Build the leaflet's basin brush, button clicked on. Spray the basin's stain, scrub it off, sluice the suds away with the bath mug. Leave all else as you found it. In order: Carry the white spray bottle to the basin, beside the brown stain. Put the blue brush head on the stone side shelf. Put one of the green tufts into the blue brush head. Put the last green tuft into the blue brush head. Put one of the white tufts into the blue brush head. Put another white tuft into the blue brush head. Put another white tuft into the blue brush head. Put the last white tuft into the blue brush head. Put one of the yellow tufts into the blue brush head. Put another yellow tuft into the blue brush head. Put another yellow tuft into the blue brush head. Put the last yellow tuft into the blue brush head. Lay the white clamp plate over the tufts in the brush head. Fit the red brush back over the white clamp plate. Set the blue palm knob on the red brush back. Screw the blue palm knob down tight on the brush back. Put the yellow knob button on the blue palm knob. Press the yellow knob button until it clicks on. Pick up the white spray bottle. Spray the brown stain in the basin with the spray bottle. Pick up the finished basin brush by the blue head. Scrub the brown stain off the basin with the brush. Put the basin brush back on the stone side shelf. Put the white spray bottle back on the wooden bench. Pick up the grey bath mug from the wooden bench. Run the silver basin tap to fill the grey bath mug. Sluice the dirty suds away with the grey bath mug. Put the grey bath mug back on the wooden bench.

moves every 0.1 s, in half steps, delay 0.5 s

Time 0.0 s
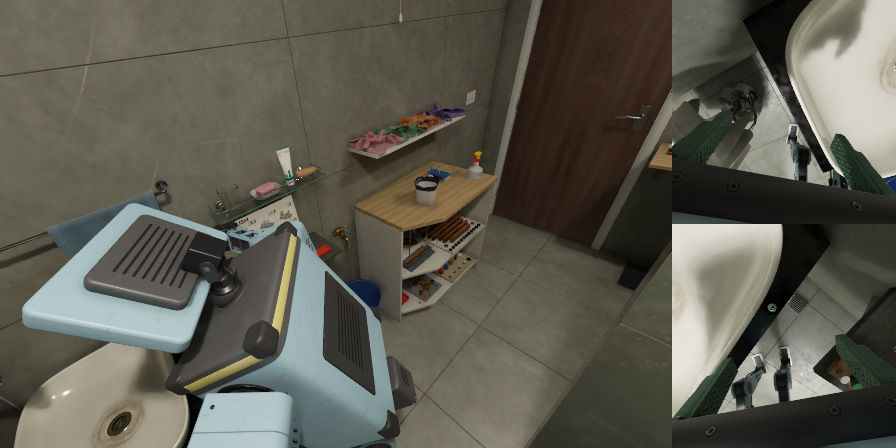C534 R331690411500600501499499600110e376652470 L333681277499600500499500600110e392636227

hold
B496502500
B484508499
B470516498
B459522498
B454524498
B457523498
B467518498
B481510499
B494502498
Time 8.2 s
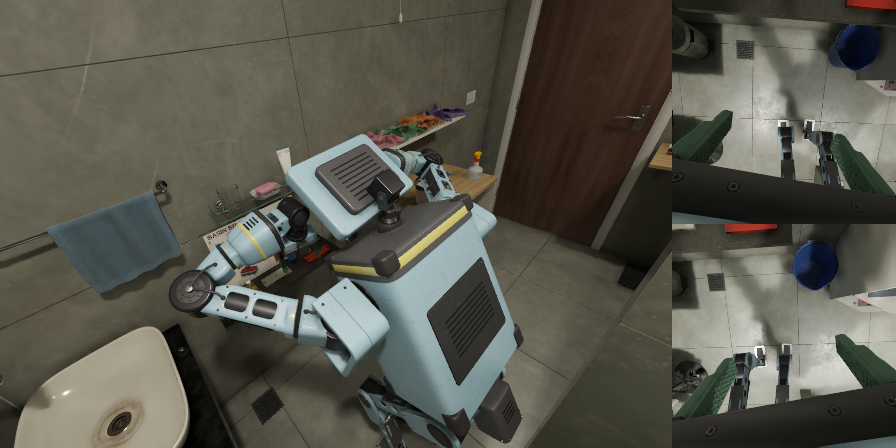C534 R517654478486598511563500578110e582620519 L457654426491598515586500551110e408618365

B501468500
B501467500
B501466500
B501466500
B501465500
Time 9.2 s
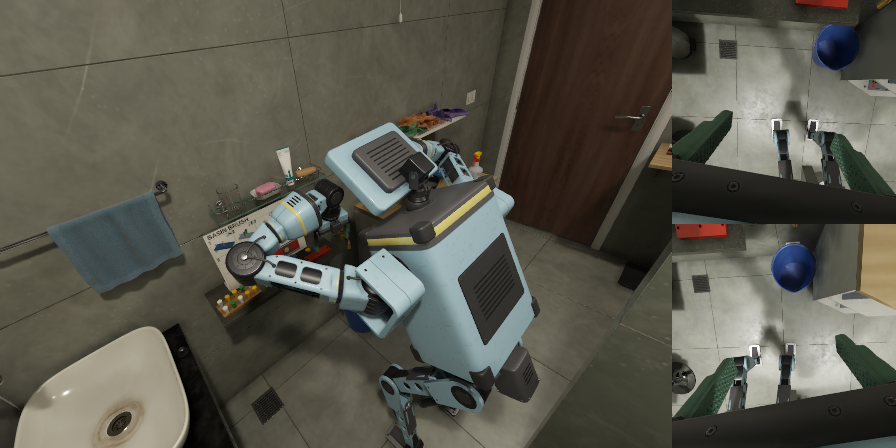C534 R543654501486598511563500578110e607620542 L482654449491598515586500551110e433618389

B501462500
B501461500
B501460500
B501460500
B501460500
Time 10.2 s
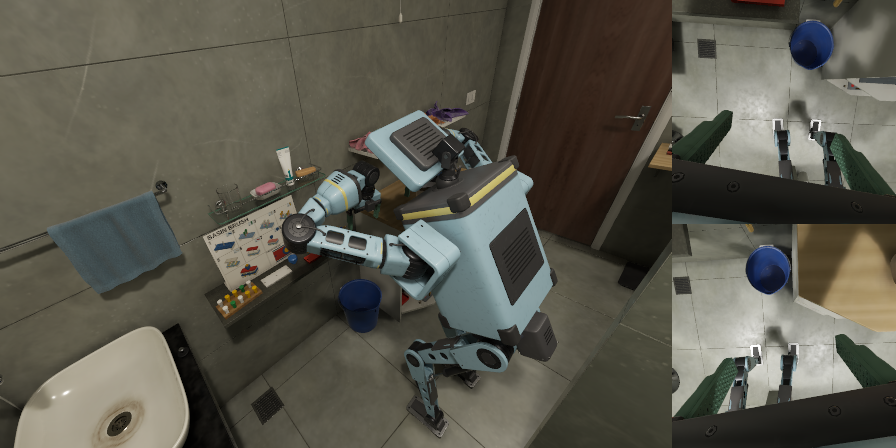C534 R574654529486598511563500578110e638620570 L513654477491598515586500551110e464618417

B501458500
B501458500
B501458500
B501458500
B501459500
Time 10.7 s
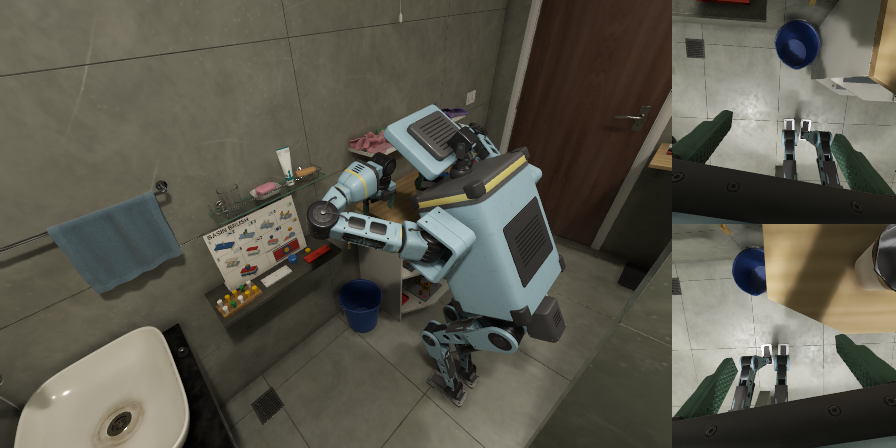C534 R590654544486598511563500577110e655620585 L530654492491598515586500551110e481618432

B501459500
B501459500
B501458500
B501459500
B501459500
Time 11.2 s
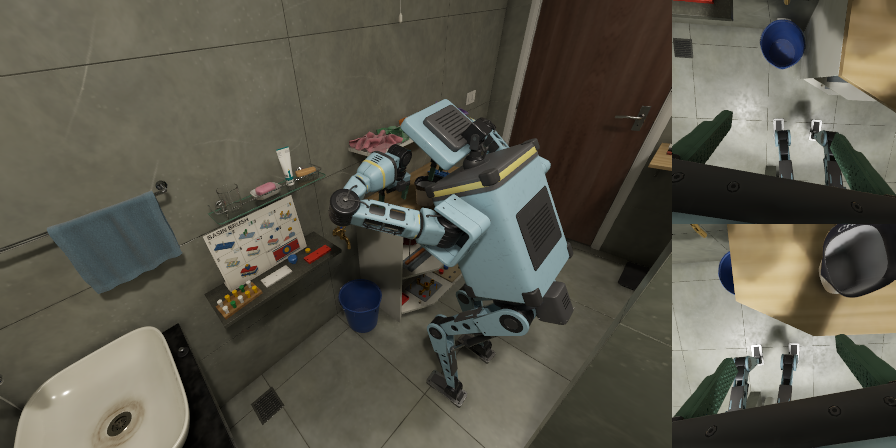C534 R607654560486598511563500577110e672620600 L547654508491598515586500551110e497618447

B501460500
B501460500
B501460500
B501460500
B501461500
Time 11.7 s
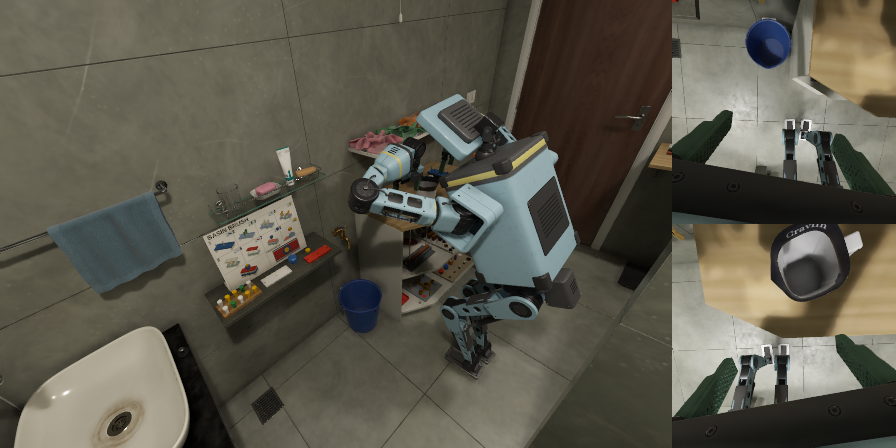C534 R624654575486598511563500577110e688620615 L563654523491598515586500551110e514618462

B501461500
B501462500
B501462500
B501463500
B501464500
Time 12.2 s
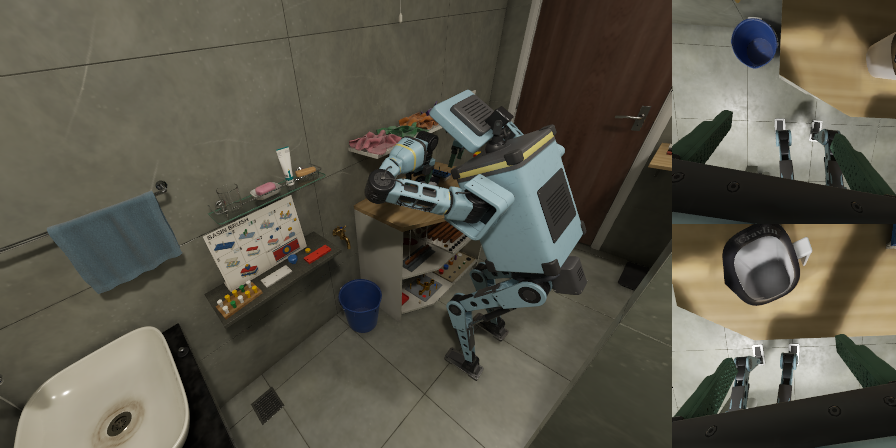C534 R640654589486598511563500577110e704620630 L579654537491598515586500551110e530618477

B501464500
B501465500
B501466500
B500467500
B500467500
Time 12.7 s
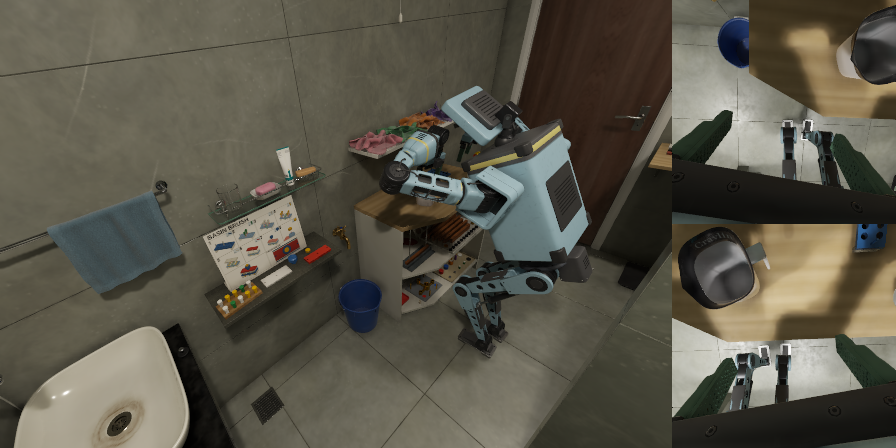C534 R655654603486598511563500577110e719620643 L594654551491598515586500551110e545618490

B501468500
B501469500
B501470500
B501471500
B501471500
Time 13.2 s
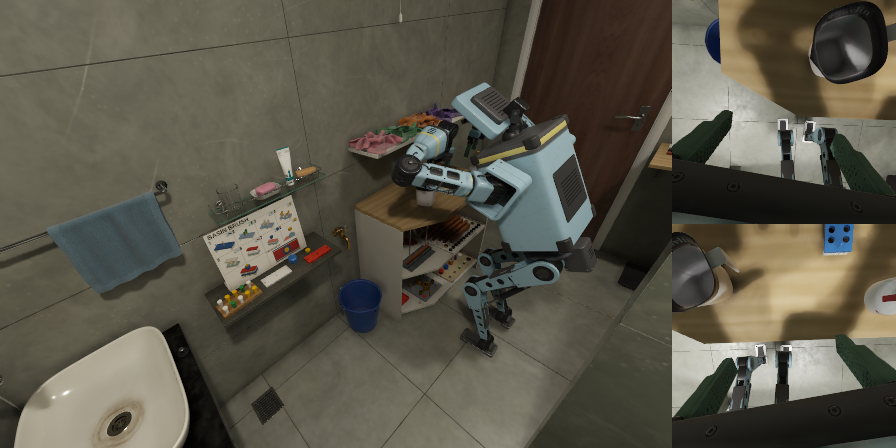C534 R668654615486598511563500577110e733620656 L608654563491598515586500551110e559618503

B500472500
B500474500
B501475500
B501476500
B500477500
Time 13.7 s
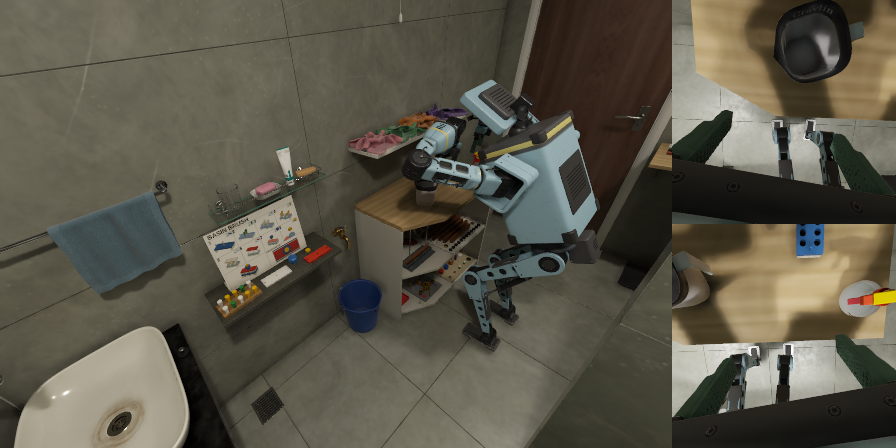C534 R680654626486598511563500577110e745620667 L620654574491598515586500551110e570618514

B500478500
B501479500
B501480500
B500481500
B500483500
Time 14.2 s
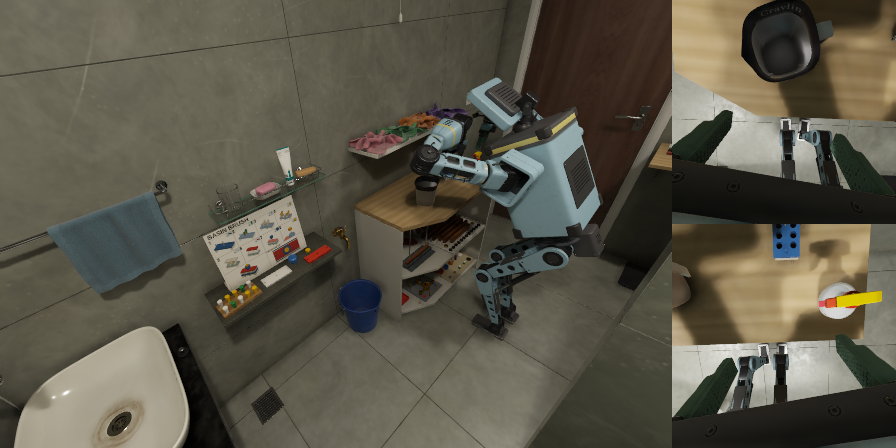C534 R690654635486598511563500577110e755620676 L630654583491598515586500551110e581618523

B500484499
B501485500
B501486500
B500487500
B500489500
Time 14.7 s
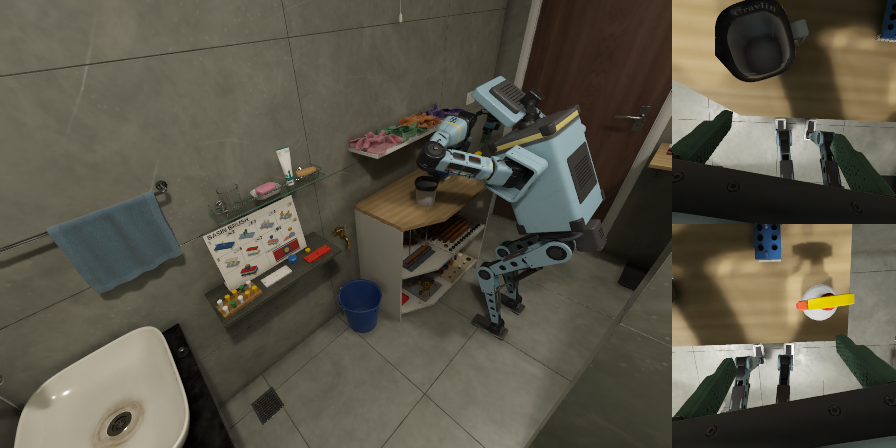C534 R698654642486598511563500577110e763620683 L638654590491598515586500551110e588618530

B500490500
B500491500
B500492500
B500494500
B500495500
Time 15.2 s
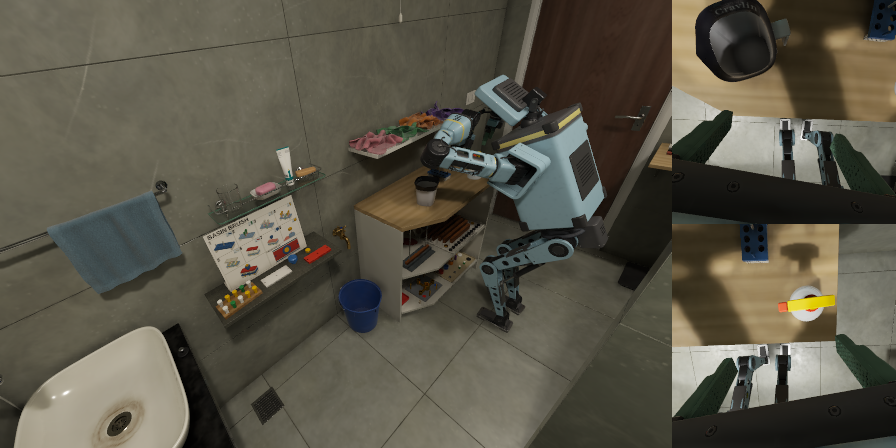C534 R704654647486598511563500577110e768620688 L643654595491598515586500551110e594618535

B500496500
hold
hold
hold
R504506531502504501500 L520502523500514500460
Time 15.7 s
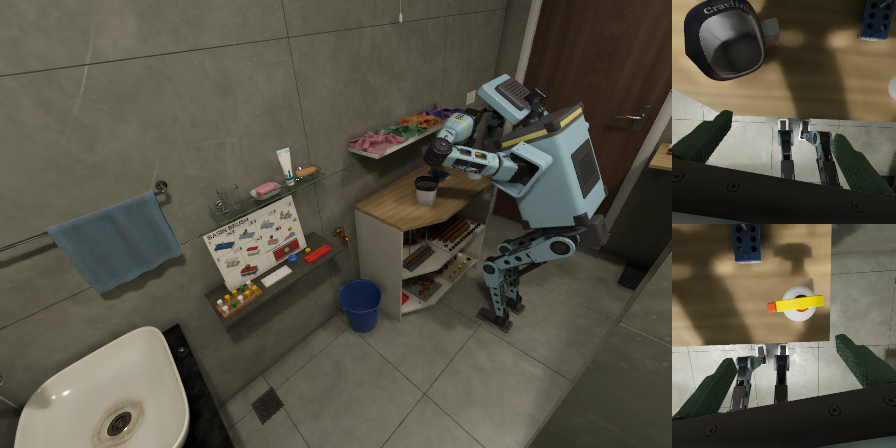C534 R707654650486598511563500577110e771620690 L646654598491598515586500551110e597618538

R509514566502506501500 L542504550503530500460
R514520592502508501500 L557504573503540500460
R514520602503510502500 L562504579503544500460
R513520604503510502500 L565504579504546498500e532502589
R514520602503510502500 L566504577504548498500e536504584
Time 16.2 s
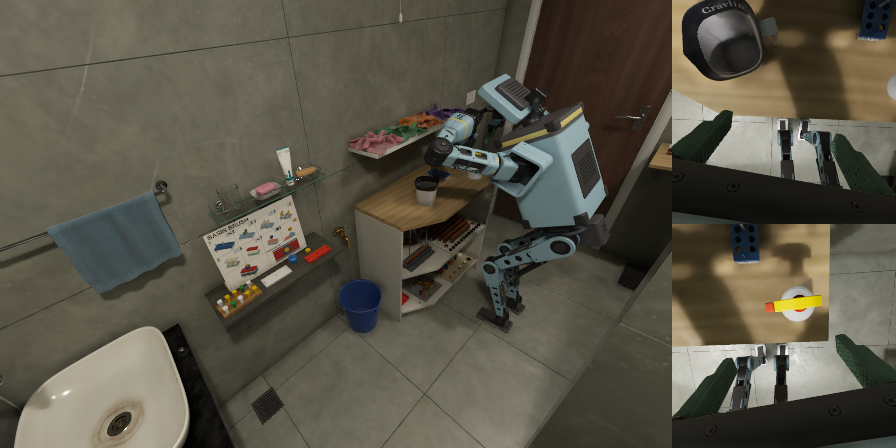C534 R707655652486598512564500577110e773621691 L648654599492598516588500548106e598618540

R514520602503510502500 L565506579506546499500e540504579
R514522605503510502500 L567506580506546499500
R514522605505510504500 L565504579504546498500
R514522602505510504500 L565506579504546498500
R511516587503510502500 L565504576506546499500
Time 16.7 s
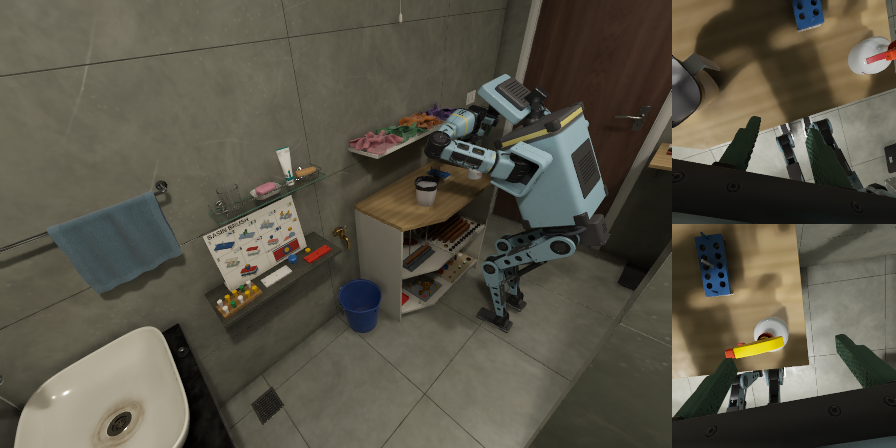C534 R711660678486598514570500571110e788630691 L665655620500598520600498509052e605619563

R509512570503508502500 L566504577506548499500
R505508542 L566504577504546498500e564506561
L563504575504544498500
L555504566504540501500
L545504553504532501500
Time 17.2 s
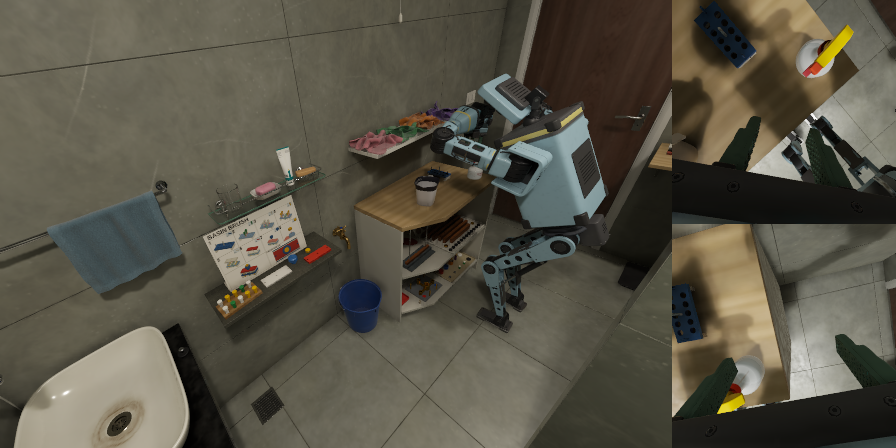C534 R715666705485597518577500564110e795635690 L682657641509597521594498466052e618622584

L525502530503518500500
L507500511
hold
hold
L503524505
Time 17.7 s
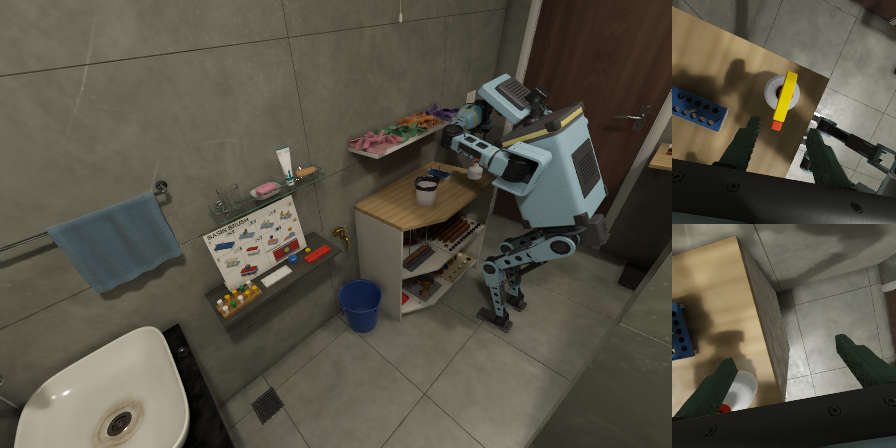C534 R715667710485597519578500563110e796636690 L698658660517597518574500433052e635624598

L509548512500502500500
L512562514
L509562515e505526507
L509556512503500500500
L508548509
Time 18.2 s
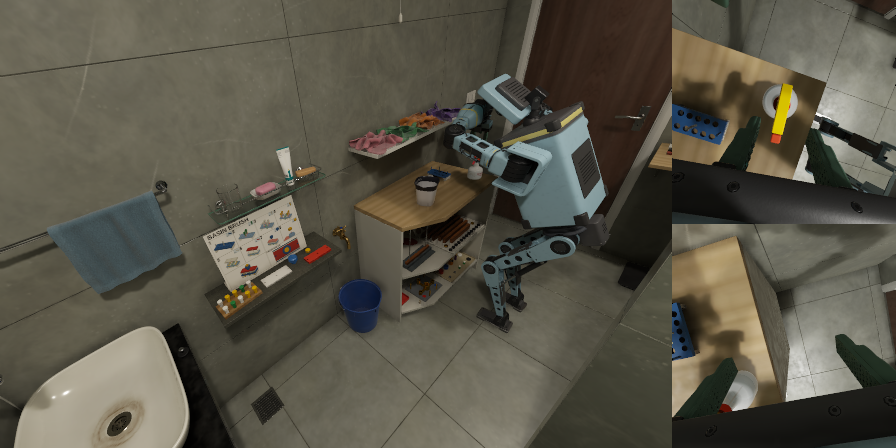C534 R715667710485597519578500563110e796636690 L699660661518597519572500431052e636626599

L509546507
L508540509
L503524505
hold
hold
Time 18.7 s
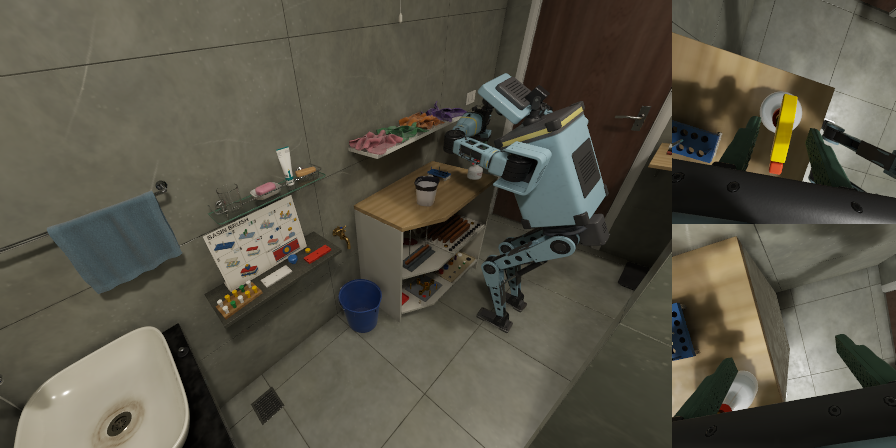C534 R715667710485597519578500563110e796636689 L702675665518596519572500430052e638633601

L501500498500500500460
L500500500500500500460
L500500500500500500460
L500500500500500500471
hold
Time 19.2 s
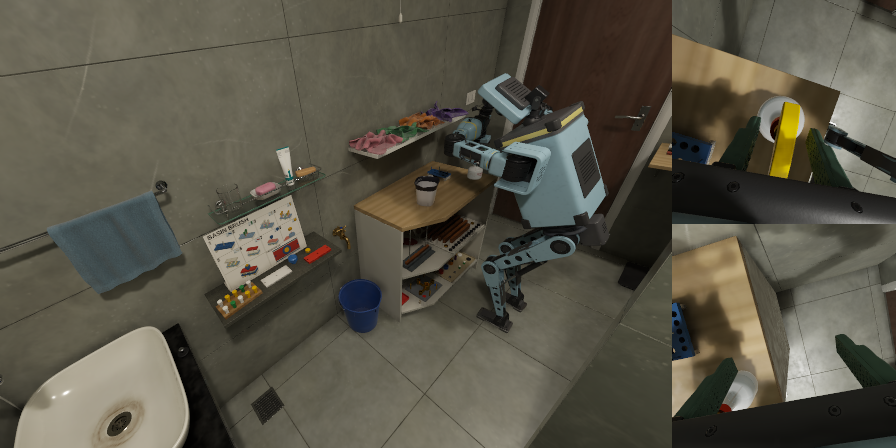C534 R715667710485597519578500563110e796636689 L703681666518596519572500430052e639636601

hold
hold
hold
R472516483502500501478 L488476486
R444532464503500502500e464500510 L475454467
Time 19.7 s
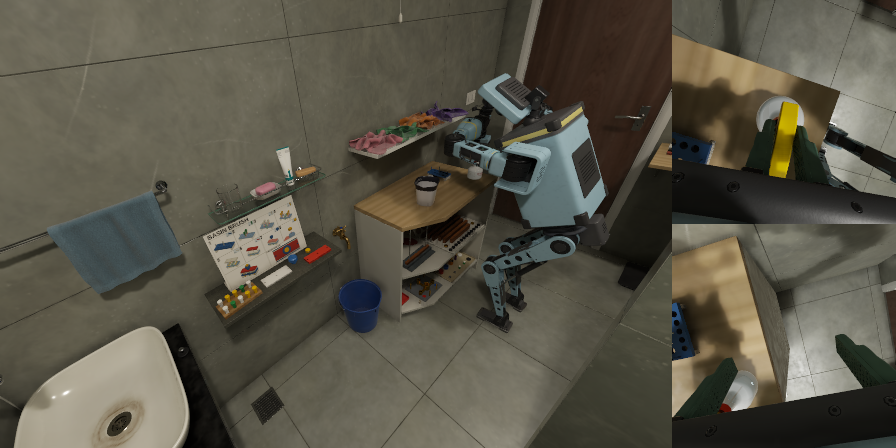C534 R715667710485597519578500563110e796636689 L703681666518596519572501430021e639636601

R424542451505500504500 L456446445
R418542449505500504500 L446452427e430474450
R417546447503500505500 L440456420
R415548446505500507500 L440456420
R416548445506500505500 L440458420
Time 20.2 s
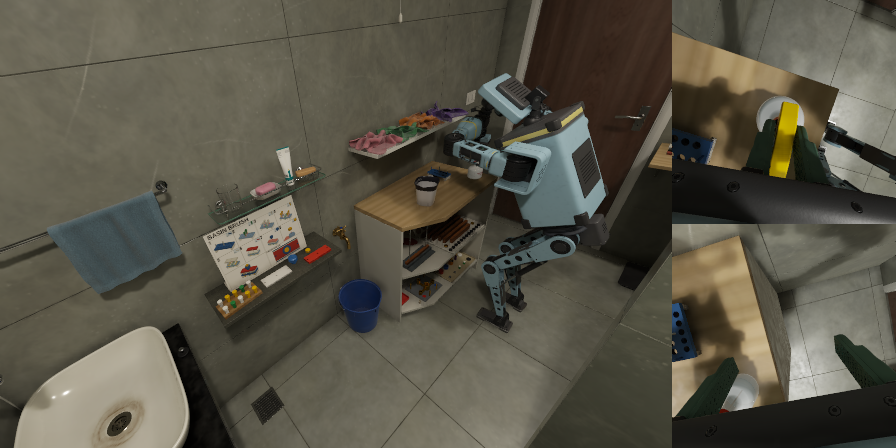C534 R710670707484597520578500563093e792636691 L701676663518596519572501430021e635634599

R415546446506500505500 L440456420
R415546446505500504500e414516496 L440456420e444482428
R417546447506500505500e413516491 L440456420e448482424
R418546446506500505500e416522485 L440458420e453486420
R420546447505500507500e415524479 L440456420e456486420
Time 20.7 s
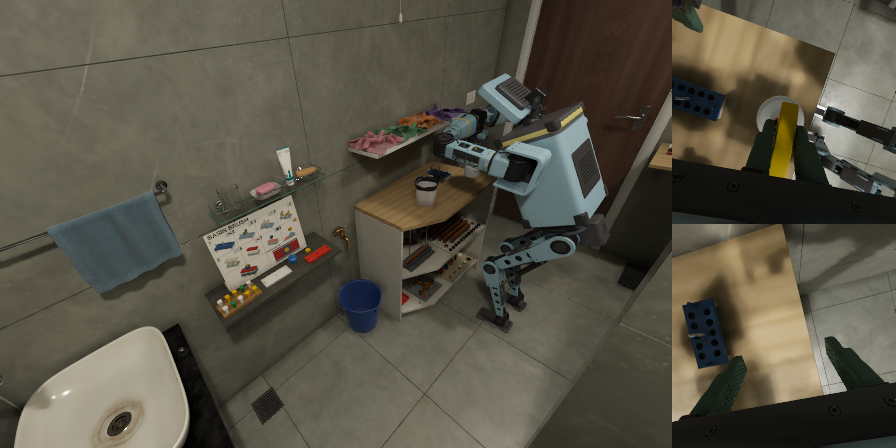C534 R687683693480595525578500563088e773640693 L685664642518596520572501430021e617629584

R427540453503500505500 L440458420e463490418
R441534462503500502500 L442458422e469492417
R466518478503500502500 L447460431e474496423
R489506494 L458468444e481496434
L478482470
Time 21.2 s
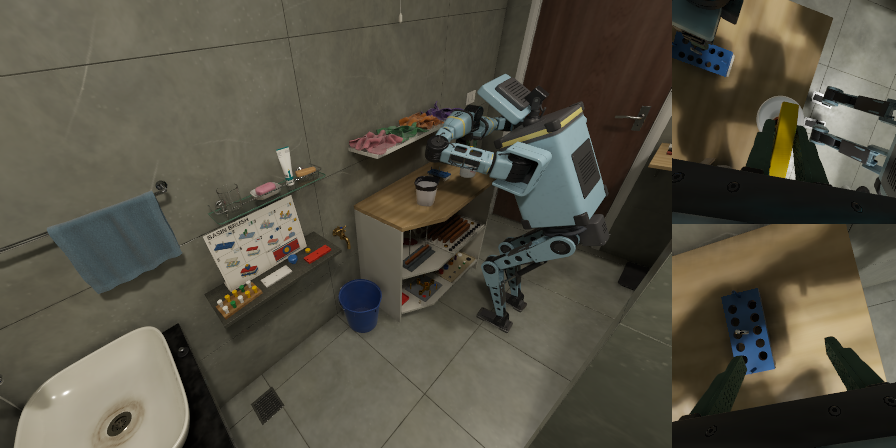C534 R665695679476592530578500563088e749646690 L670653621518596520572501430021e603625564

L493494489
R500500500 L500500500
hold
hold
hold
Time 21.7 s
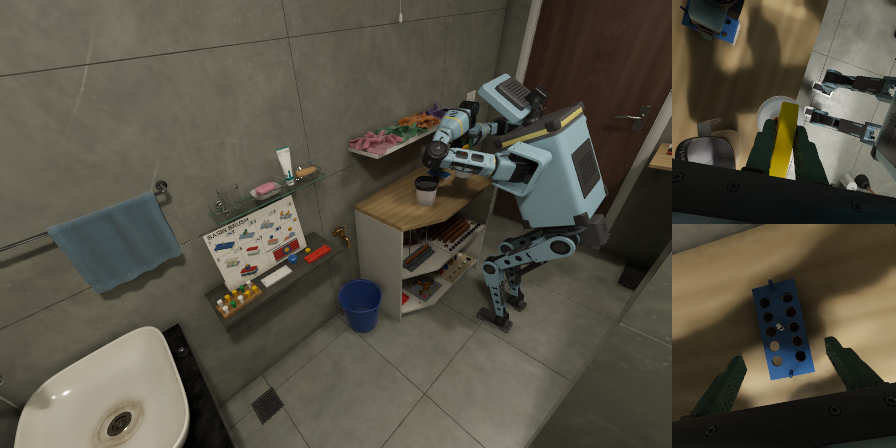C534 R656700673475591532578500563088e740648687 L658644605518596520572501430021e597624546

R488520516
R477540530
R473552535
R475550531
R485550519
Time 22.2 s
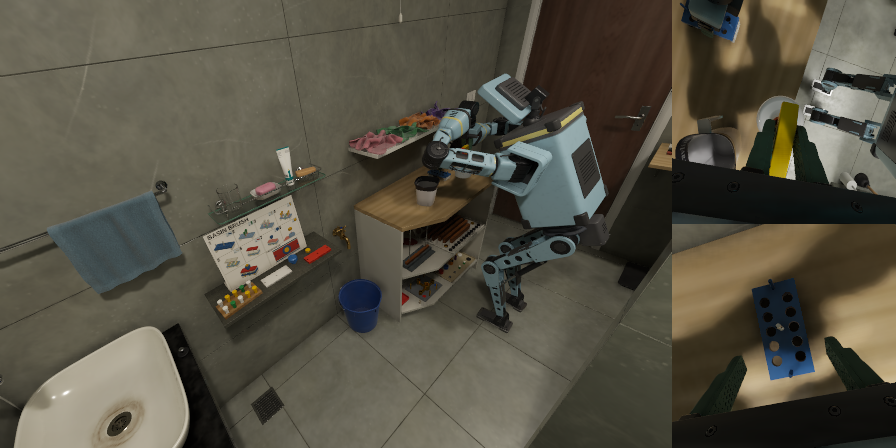C534 R656700673475591531578500563088e740648687 L658644605518596519572501430021e597624546

R495544506502498501500
R500528500
hold
hold
R500500500500500500460
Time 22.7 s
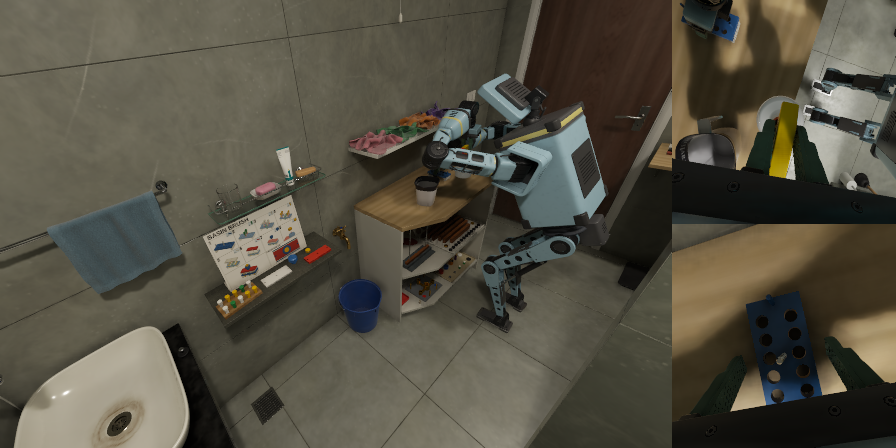C534 R651712681475592531578500563088e738655685 L657645605518596519572501430021e597624546

R500500500500500500460
R500500500500500500460
R500500500500500500460
R500500500500500500490
R500500500500500500490
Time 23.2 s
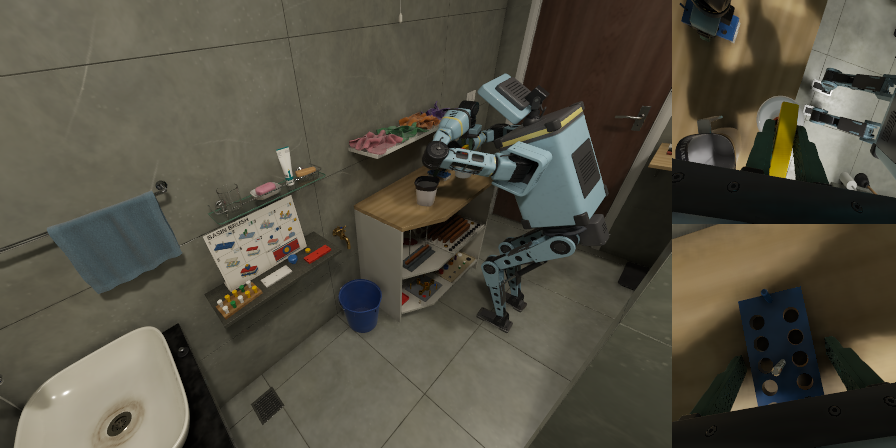C534 R651716681474591532577500563084e738657684 L658644605518596519572501430021e597624546

R500500500500500500490
hold
hold
hold
hold
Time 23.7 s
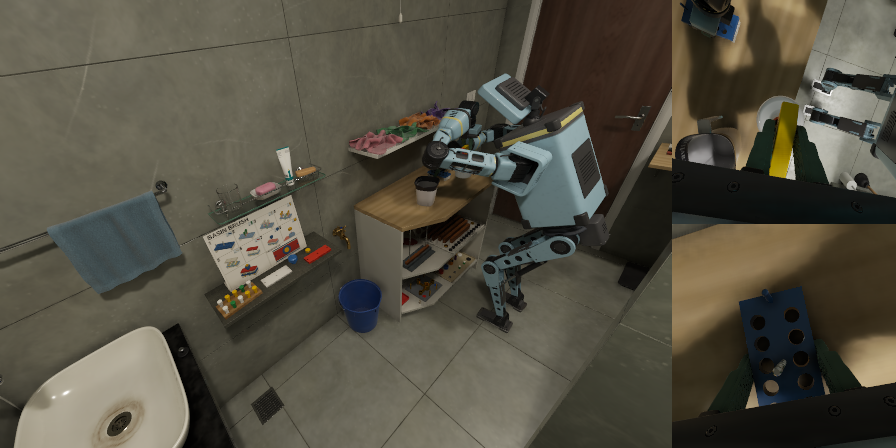C534 R650716681474591532577500563064e738657684 L658645605518596519572501430021e597624546

R508474493500490500500
R517450485500478500500e525468517
R525440474500464500500
R536446464500454500500
R540446462500450500500
R540448462498448499500
R538448461498446499500
R541450461500448500500e549470513
R541448461500448500500
